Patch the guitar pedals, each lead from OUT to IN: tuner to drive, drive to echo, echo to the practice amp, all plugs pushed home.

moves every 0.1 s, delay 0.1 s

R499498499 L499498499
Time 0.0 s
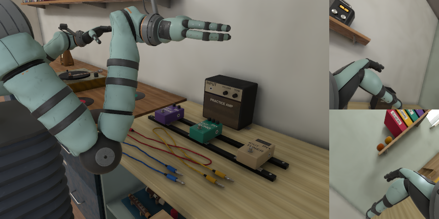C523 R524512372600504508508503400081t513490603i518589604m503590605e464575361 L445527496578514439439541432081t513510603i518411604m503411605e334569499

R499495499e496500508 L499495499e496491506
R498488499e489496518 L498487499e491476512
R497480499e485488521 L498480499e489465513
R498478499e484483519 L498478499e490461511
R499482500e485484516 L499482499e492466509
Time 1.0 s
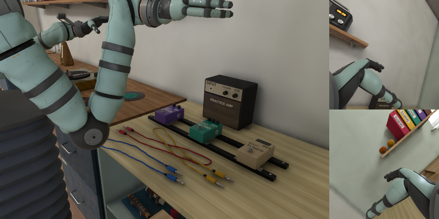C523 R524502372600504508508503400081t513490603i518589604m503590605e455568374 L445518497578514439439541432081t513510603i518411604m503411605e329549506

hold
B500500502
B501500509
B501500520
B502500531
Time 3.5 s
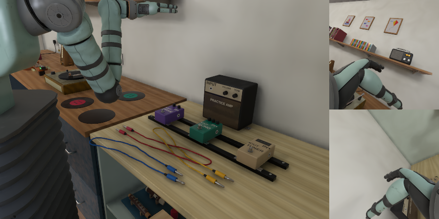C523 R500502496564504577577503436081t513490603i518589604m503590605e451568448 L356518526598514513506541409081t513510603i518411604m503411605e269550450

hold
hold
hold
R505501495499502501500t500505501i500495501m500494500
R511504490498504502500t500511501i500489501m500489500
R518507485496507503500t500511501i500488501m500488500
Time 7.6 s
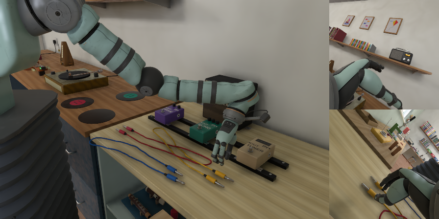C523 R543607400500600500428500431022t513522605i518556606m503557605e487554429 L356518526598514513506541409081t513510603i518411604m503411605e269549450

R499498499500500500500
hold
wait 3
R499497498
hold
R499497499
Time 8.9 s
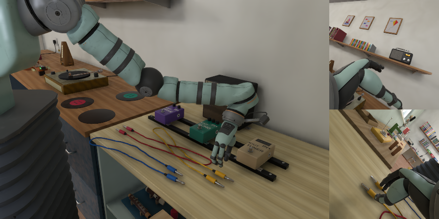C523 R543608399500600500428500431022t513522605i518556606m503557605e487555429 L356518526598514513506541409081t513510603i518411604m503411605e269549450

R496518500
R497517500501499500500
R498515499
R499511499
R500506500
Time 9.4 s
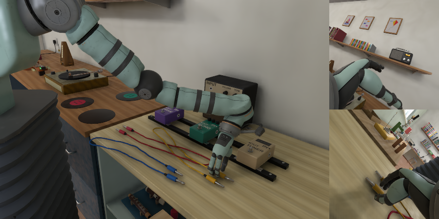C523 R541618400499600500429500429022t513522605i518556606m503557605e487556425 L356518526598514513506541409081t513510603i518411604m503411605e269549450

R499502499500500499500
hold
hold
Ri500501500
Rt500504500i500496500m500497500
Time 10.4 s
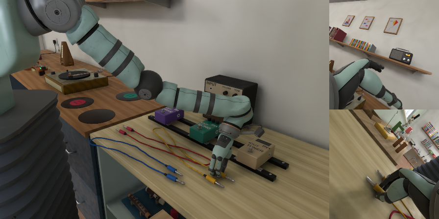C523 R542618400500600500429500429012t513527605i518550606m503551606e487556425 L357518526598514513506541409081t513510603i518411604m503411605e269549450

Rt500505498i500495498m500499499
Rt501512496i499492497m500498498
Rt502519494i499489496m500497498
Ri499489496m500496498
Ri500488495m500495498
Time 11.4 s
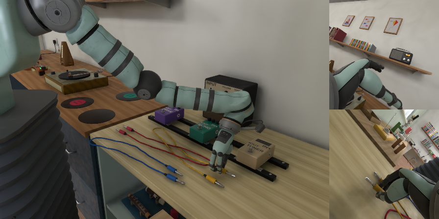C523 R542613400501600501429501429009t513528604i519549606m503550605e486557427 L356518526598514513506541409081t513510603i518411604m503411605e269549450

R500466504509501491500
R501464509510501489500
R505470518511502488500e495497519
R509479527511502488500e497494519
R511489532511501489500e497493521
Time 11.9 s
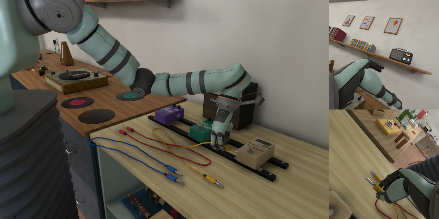C523 R544597407522596519431529434009t513528604i519548606m503550605e481557437 L356518526598514513506541409081t513510603i518411604m503411605e269550450

R512496535512501489500e495497515
R513500535512501488500e492502508
R513504534512502488500
R513510532512502488500
R513517530512501488500
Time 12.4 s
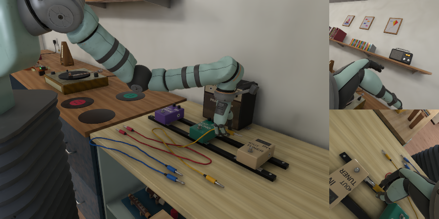C523 R553597427543583537439556445009t513528604i519548606m503550605e478556444 L356518526598514513506541409081t513510603i518411604m503411605e269549450

R512522522510501490500e493507498
R510525514507501493500
R508522509504500496500
R505517505
R503511502
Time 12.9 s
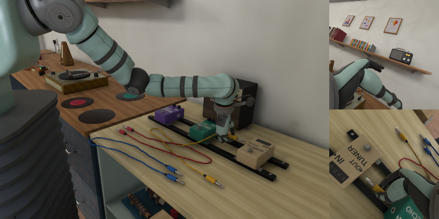C523 R559609437553571547447571454009t512528604i519548606m503550605e476559444 L356518526598514513506541409081t513510603i518411604m503411605e269550450

R501505501
R500501500
hold
hold
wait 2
R498499496500502500500
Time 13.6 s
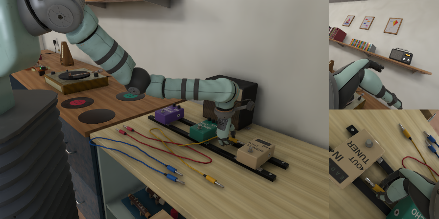C523 R560611438554571547447571454009t512528604i519548606m503550605e477558443 L356518526598514513506541409081t513510603i518411604m503411605e269550450

R497499493501504501500
R498499492501504501500
R500499491501504500500
R502499491
R503498493500501500500
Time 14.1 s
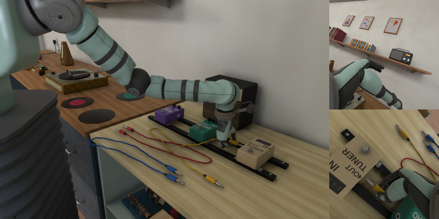C523 R560612434556570544443571458009t512528604i519548606m503550605e477559442 L356518526598514513506541409081t513510603i518411604m503411605e269550450

R504498494t503517494m501494497
R504498494
hold
hold
hold
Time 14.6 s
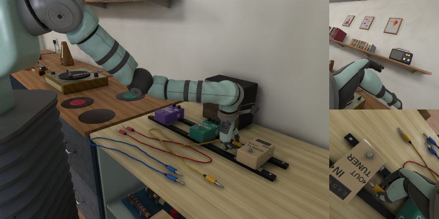C523 R562612432556570544443571458009t513528604i519548606m504550605e479558440 L356518526598514513506541409081t513510603i518411604m503411605e269550450

R502498496t505526489i498483492m500491496
R504498494t506534481i497476488m500488494
R505498492t506535480i497476487
R507498491i496476487m500487494
R507498490m500487493
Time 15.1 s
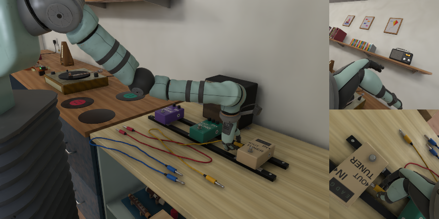C523 R563612430556571544443571458008t511529604i518548605m504550605e480557439 L356518527598514513506541409081t513510603i518411604m503411605e269550450

R507498490
hold
Rt511534481m502486493
hold
hold
R501498497t506519493i499487495m501493497
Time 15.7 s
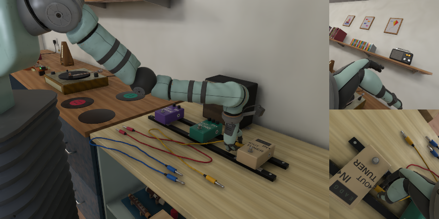C523 R564612429555570544443571459008t510529604i517548605m502550605e482557437 L356518527598514513506541409081t513510603i518411604m503411605e269550450

R498498500t499500500i500499500m499500500
Rt499499500i500501500m500501500
R499498500500499500500t499499500i501502500m500502500
R496498504499496500500t501499500i500502500m500502500
R494499506499494499500i500503500m500503500
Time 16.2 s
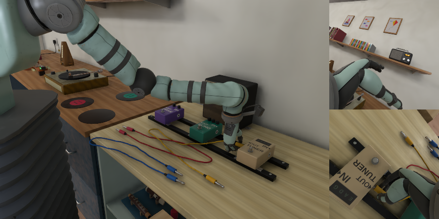C523 R564612429555571544444571457013t509526604i517550606m502552605e481557437 L357518526598514513506541409081t513510603i518411604m503411605e269550450

R496499505500496499500t501496500i500505500m501504500
R498498502t502496500m501503500
Rt502497500m501501500
Rt502500500m501500500
hold
hold
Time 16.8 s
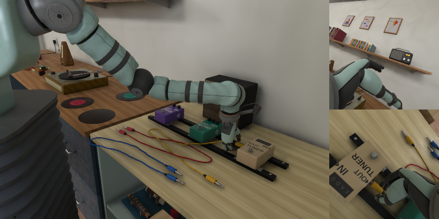C523 R563612431553571547446571454020t512523604i517556606m503556605e480558439 L356518526598514513506541409081t513510603i518411604m503411605e269550450

Rt500503500i500495500m500497500
Rt500505500i500493500m500495500
Rt500505500i500493499m500495500
Rt500505500i500492499m500494500
Rt501500500i500498499m500494500
Rt500499500m500494500
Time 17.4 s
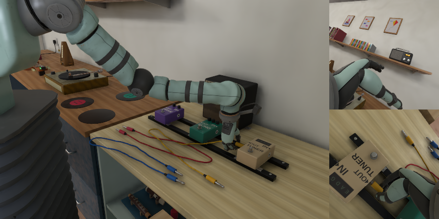C523 R563612431554571547446571454011t512527605i517550606m503550606e480558439 L356518526598514513506541409081t513510603i518411604m503411605e269550450

hold
Rt501515496i500489497m501497498
Rt503527489i499482493m501494495
Rt504535482i498477489m501490493
R500498498t504533483
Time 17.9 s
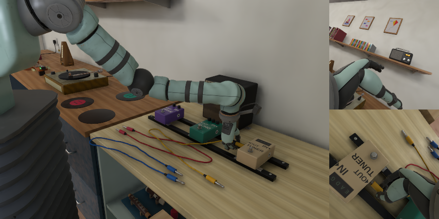C523 R563612431554570547446571454007t512528604i517549606m504547605e480558439 L356518526598514513506541409081t513510603i518411604m503411605e269550450

R502498496
R505498493
R507497489499499500500t505531484
R509497487
R510497486499500499500
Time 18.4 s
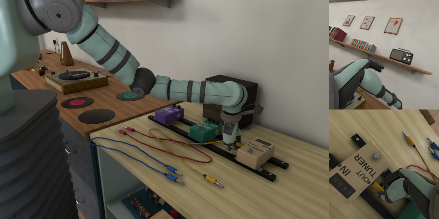C523 R564612430552571547446570454006t511529604i519549606m504547605e481557437 L356518527598514513506541409081t513510603i518411604m503411605e269550450

R510497486
hold
hold
hold
hold
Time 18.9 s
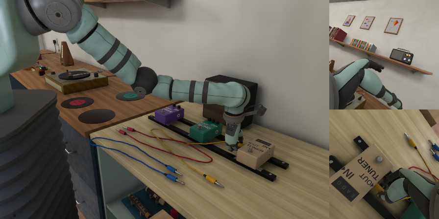C523 R565612429552571547446571454006t510529604i518549606m504547605e484556435 L355518527598514513506541409081t513510603i518411604m503411605e268550450

R508497488t507532483i498476488
R509497487
R509497487
hold
hold
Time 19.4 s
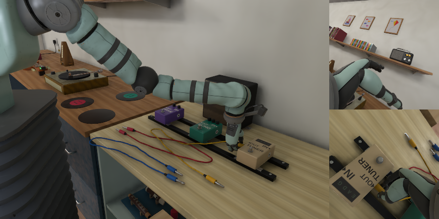C523 R565612429552571548446571454006t509530604i516549606m503547605e484556434 L355518527598514513506541409081t513510603i518411604m503411605e269550450

R503497493t506525489i500481492m501491496
R498497498t502509498i500493498m500497499
R498498499t499500500i499500500m500501500
Rt499499500i499501500
R496498502t500499499i500502499m500502499
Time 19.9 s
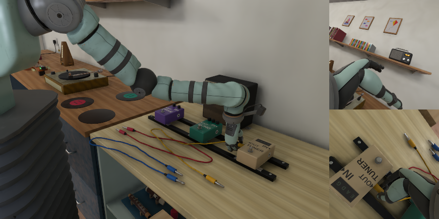C523 R565612429553571547446571454009t509527605i516550606m503548605e482557436 L357518526598514513506541409081t513510603i518411604m503411605e269550450

R493498505t500499499i500502499m500503499
R494498505t500496499i500506499m500506500
Rt501495500i501506500m500507501
Rt502496500
Rt503498501m500503500
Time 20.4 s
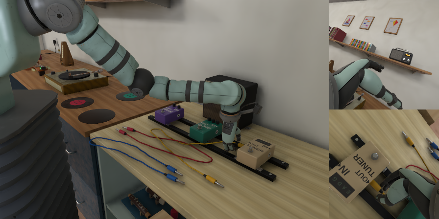C523 R563612431553571546447571453020t510523604i517556605m503555605e480558438 L356518526598514513506541409081t513510603i518411604m503411605e269549450

Ri501500500
hold
hold
R497494498
R495489495
R492482492
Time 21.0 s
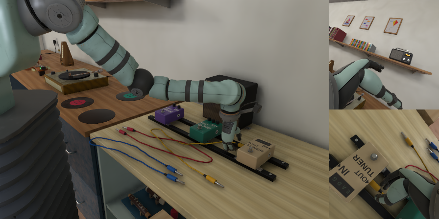C523 R562610430553571546447571453023t512521605i518557605m503557605e480558439 L356518526598514513506541409081t513510603i518411604m503411605e269550450

R489477490
R485475484497500503500
R482476478494500507500
R480482473492500510500
R479489470490500512500e502503489
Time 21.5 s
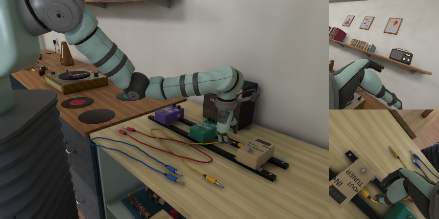C523 R554599422548577542442564449023t512521605i518557605m503557605e477561438 L356518526598514513506541409081t513510603i518411604m503411605e269550450

R478494469489500513500e503500496
R478498469489500513500e504495505
R479503469489501513500e504493508
R479507470488501513500e504494507
R481510472488500513500e503498501
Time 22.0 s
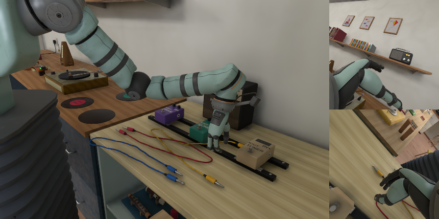C523 R542599405529593524429538440023t512521605i518557605m503557605e478560437 L356518526598514513506541409081t513510603i518411604m503411605e269549450

R484512477488500513500
R488512482488500513500
R492510487489500512500
R495506492491500510500
R497503496494500507500
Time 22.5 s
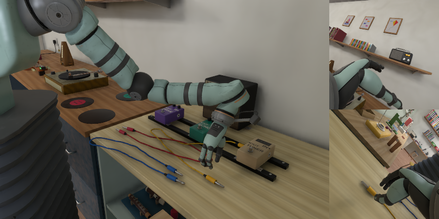C523 R534606395505600504424506435023t512521605i518557605m503557605e480560434 L356518526598514513506541409081t513510603i518411604m503411605e269550450

R498500497497500503500
hold
hold
hold
hold
R499503500
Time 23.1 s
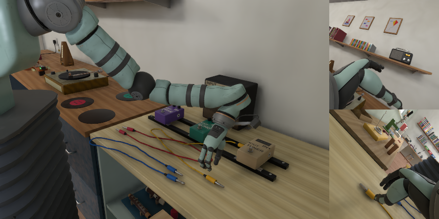C523 R534607394501600500424500435023t512521605i518557605m503557605e481559433 L356518526598514513506541409081t513510603i518411604m503411605e269550450

R499509500
R499514499
R498517499
R498518499500500501500
R499516500
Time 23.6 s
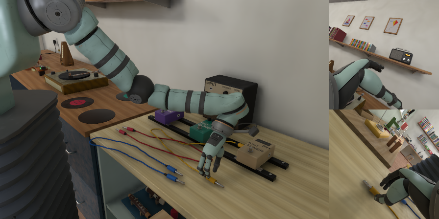C523 R533614394500600500424500435023t512521605i518557605m503557605e480561429 L356518526598514513506541409081t513510603i518411604m503411605e269550450

R499511499
R499507499501501499500
hold
Rt501500500
hold
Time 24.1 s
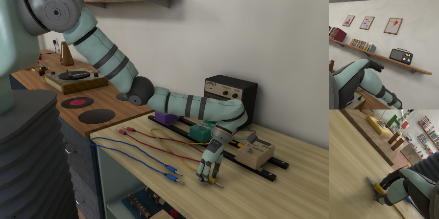C523 R533618394500600500423500436023t512521605i518556605m503557605e480561426 L356518526598514513506541409081t513510603i518411604m503411605e269550450

Rt501501500
Rt501503500i500497500m500497500
Rt501505500i500495500m500495500
hold
Rt501506500i500494500m500495500
Rt500506500i500494500m500495500
Rt500506500i500493500m500495500
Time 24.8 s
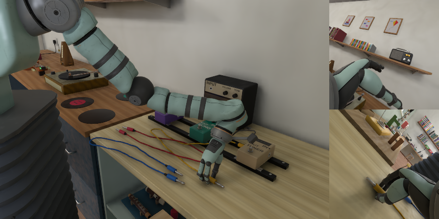C523 R533618394500600500423500436016t513524605i518554606m503552605e480561426 L356518526598514513506541409081t513510603i518411604m503411605e269550450

Rt500501500i500492499m500499500
Ri500490499m500500499
Rt500504499m500498499
Rt501511497i499492497m500496499
Rt501517494i499489495m501494498
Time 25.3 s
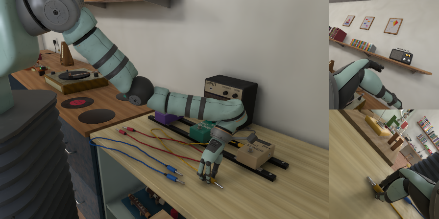C523 R533618394500600499423500436011t513526605i518550607m503550605e480561426 L356518526598514513506541409081t513510603i518411604m503411605e269550450

Rt502520493i499486494m501493497
Ri499486494
hold
hold
Re498503490
